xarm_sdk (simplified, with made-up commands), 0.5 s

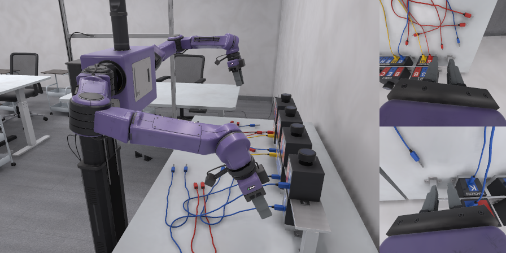R 613 -460 981, 44 11 -89, -24 97 0, 26. L 505 380 1114, 29 -7 -96, 24 97 0, 26. Base. Camera 561 -1085 1446, -20 91 -37, 98 21 -1
right.set_servo_cartesian([612.7, -459.6, 980.8, 179.8, 26.7, -166.3])
right.set_gripper_position(233)
left.set_servo_cartesian([505.5, 379.6, 1113.6, -180.0, 17.2, 165.9])
left.set_gripper_position(232)
base.move(0.0, 0.0, 0.0)

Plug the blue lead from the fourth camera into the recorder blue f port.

right.set_servo_cartesian([593.7, -539.5, 914.1, 179.4, 27.5, -155.3])
left.set_servo_cartesian([505.4, 380.2, 1113.2, -180.0, 17.2, 165.9])
base.move(0.1, 0.0, 0.0)
